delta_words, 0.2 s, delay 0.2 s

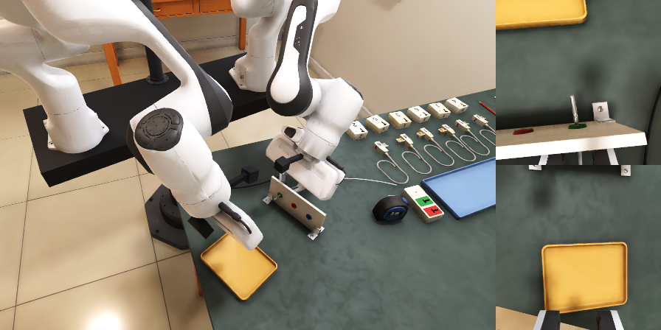R -11 535 349, 33 94 8, 68 -18 -71, 29. L 132 599 507, -43 82 -37, -65 0 76, 22. Camera 650, 4 72 70, 100 -5 0

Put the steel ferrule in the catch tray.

R right 0 L right 14 up 34 away 15
